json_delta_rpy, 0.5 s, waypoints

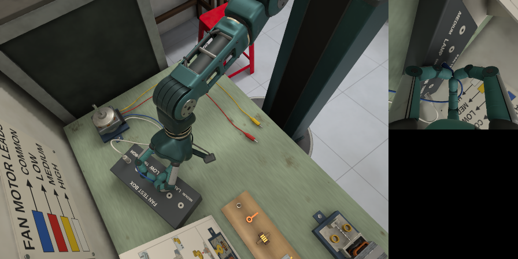R 557 170 85, 71 30 -64, 59 24 77, 6, tips 0 -12 135, 9 5 135, -10 6 135. Base. Camera 490 364 623, -14 -45 -88, -88 47 -10

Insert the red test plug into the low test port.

{"arm": {"position": {"x": -0.7, "y": -0.4, "z": -0.2}, "grip": 0.14, "thumb": {"thumb_x": 0.0, "thumb_y": -6.2, "thumb_z": 1.9}, "index": {"index_x": 7.2, "index_y": 4.3, "index_z": 1.3}, "middle": {"middle_x": -7.4, "middle_y": 3.9, "middle_z": 1.2}}, "base": {"forward": -0.1, "left": 0.0, "turn_left": 0.0}}
